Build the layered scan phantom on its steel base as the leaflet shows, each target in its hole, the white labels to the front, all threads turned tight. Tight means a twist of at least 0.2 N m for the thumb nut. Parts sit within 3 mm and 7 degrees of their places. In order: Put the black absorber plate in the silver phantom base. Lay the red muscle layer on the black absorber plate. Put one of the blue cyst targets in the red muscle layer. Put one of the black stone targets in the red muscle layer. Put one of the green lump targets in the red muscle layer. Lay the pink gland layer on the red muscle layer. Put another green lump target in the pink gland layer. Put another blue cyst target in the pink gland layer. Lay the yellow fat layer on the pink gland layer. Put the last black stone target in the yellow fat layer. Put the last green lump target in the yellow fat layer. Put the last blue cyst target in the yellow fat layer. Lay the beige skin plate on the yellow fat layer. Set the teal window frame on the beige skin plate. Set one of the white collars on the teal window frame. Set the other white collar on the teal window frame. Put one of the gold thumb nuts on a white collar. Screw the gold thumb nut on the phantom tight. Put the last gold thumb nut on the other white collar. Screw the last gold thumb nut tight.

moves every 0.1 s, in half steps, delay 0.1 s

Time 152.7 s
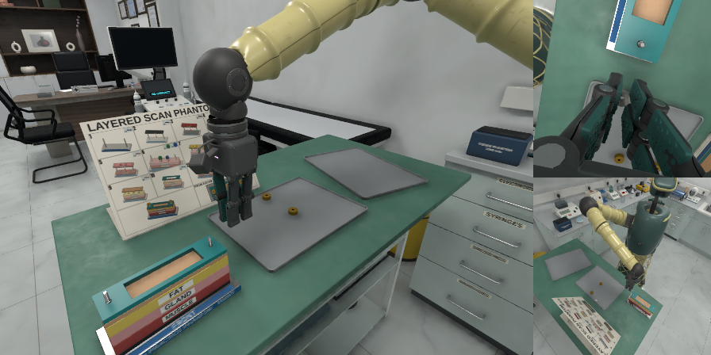C527 R484570356501600500432501574012e578469418

R440500451e447512457
R457502464e463510468
R470502476e475508476
R486502488
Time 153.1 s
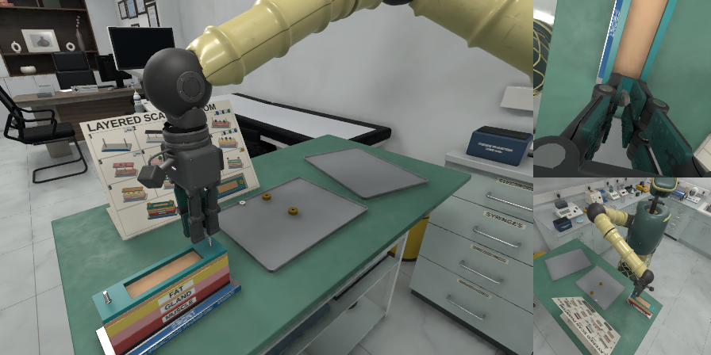C527 R471570346500600500432500574012e566471408

R497500497
hold
hold
hold
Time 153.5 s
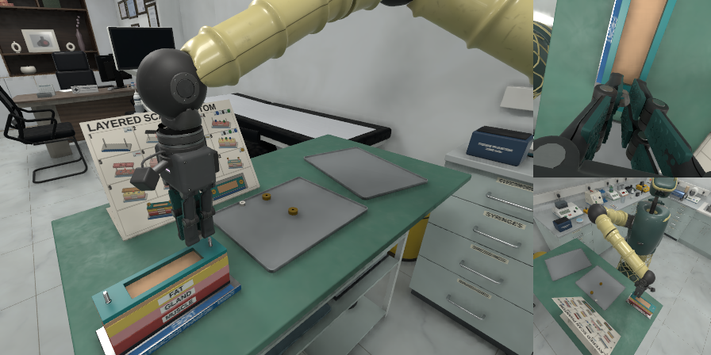C527 R470570345500600500432500574011e564472406

R503502503
R507502506
R508502508
R508504508
R508504508
